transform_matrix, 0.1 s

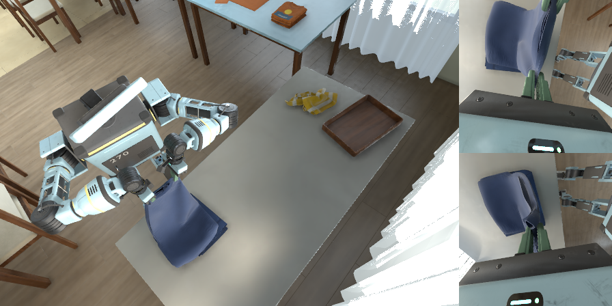R 395 -14 312, -4 6 -100, -99 -17 3, 10. L 376 116 320, 2 -33 -95, -99 -16 3, 6. Base. Camera 1052 105 1404, -49 21 -84, 55 83 -11
right matrix: 0.167 -0.985 -0.040 0.395 -0.984 -0.169 0.060 -0.014 -0.066 0.029 -0.997 0.312; gripper: 0.010
left matrix: 0.160 -0.987 0.022 0.376 -0.932 -0.158 -0.325 0.116 0.325 0.032 -0.945 0.320; gripper: 0.006
base: 0.000 0.000 0.000

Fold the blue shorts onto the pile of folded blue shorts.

right matrix: 0.194 -0.976 -0.097 0.381 -0.980 -0.197 0.022 -0.009 -0.040 0.091 -0.995 0.298; gripper: 0.007
left matrix: 0.207 -0.978 -0.025 0.358 -0.915 -0.185 -0.358 0.120 0.345 0.097 -0.934 0.303; gripper: 0.004
